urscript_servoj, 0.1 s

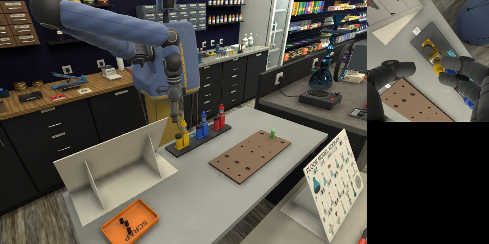R joints 124 42 -118 131 -71 16 27, 582 -204 193, 0 0 -100, -85 53 0, 37, tips 0 -31 158, 15 29 160, -15 29 160. Torso joints 687. Base. Camera 1379 -538 640, -80 37 -48, 44 89 -5
servoj([2.1683, 0.7404, -2.0654, 2.2827, -1.2419, 0.2785, 0.4707])
rq_move(193)
set_thumb([0.000, -0.031, 0.158])
set_index([0.015, 0.029, 0.160])
set_middle([-0.015, 0.029, 0.160])
set_torso([0.687])
set_base([0.000, 0.000, 0.0000])

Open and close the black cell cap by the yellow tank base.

servoj([2.1468, 0.7348, -2.0967, 2.2868, -1.2138, 0.2368, 0.0461])
set_middle([-0.015, 0.029, 0.161])
set_base([0.000, 0.000, -0.0003])
